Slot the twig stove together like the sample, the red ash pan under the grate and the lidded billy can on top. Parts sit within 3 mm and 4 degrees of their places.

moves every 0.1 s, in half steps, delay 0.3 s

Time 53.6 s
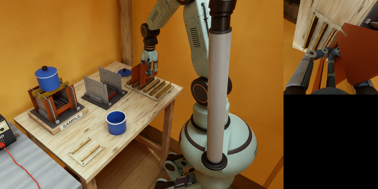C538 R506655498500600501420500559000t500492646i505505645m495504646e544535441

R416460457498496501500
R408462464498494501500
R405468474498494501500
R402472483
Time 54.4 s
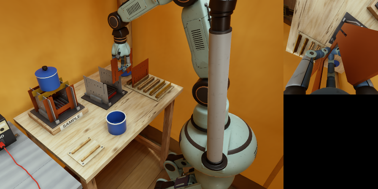C538 R471638480501600500416500554000t500492646i505505645m495504646e537537438

R492500501
hold
hold
hold
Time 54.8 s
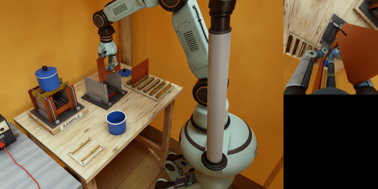C538 R458638480501600500416500554000t500492646i505505645m495504646e529541442

hold
R501510497500496500500
R500522494499494498500
R499524496
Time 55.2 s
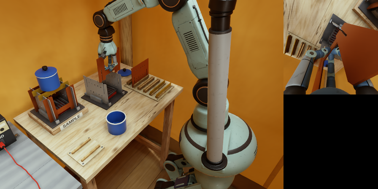C538 R458638480500600500416500554000t500492646i505505645m495504646e529541442

R500526500
R502538499
R500552500
R500558500
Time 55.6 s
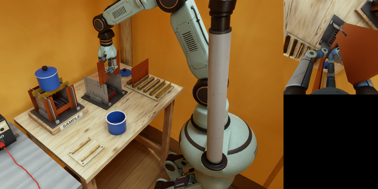C538 R458642479501600500414501552000t500492646i505505645m495504646e527542442

R500556500
R501552502
R501548502
R500554500
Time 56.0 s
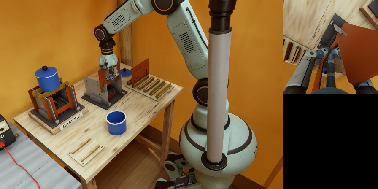C538 R458654479501600500414501552000t500492646i505505645m495504646e524545444

R500560500
R500552500
R502538499
R502520499
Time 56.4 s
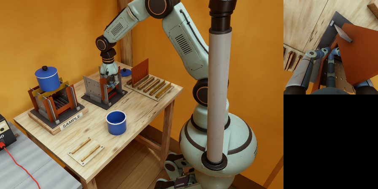C538 R458666479501600500415501552000t500492646i505505645m495504646e519549447

hold
hold
R498502501t500522487i476485481m524485480
Rt500508496i491494494m509494494
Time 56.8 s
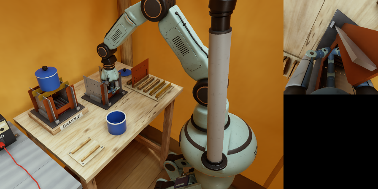C538 R458673479501600500415501552000t500492646i505505645m495504646e515552449

R500502500t500499500i501500500m499500500
Rt500497500i503501500m498501500
Rt500496500i504502500m496502500
Rt500492499i507503500m493503500
Rt500492499i508503501m493503500
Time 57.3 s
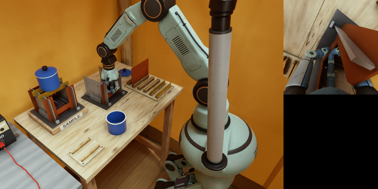C538 R458673479501600500415501552001t500490647i506505645m494505646e515552449

R500500500t500496500i506502501
hold
hold
R500480500
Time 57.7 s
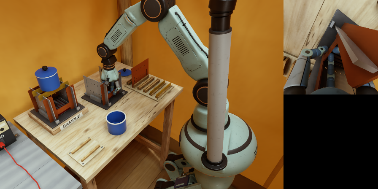C538 R458674479501600500415501552015t500482646i512508646m488508646e515552449

R500458500
R500442500
R501434502m499500500
R500420511
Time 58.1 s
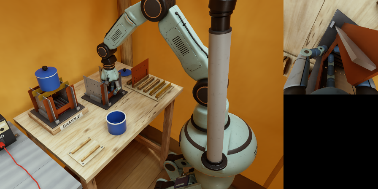C538 R458672479501600500415501552020t500482647i515509646m485509646e515551449

R497406527
R499414554
R501432577499502498500
R509452593499504498500
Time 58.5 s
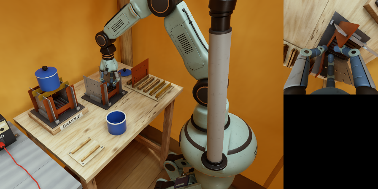C538 R458654481501600500415501552020t500482647i515509646m485509646e523545445

R522466599499506498500
R541480598500506500500
R559492589500504500500
R577502569499504498500
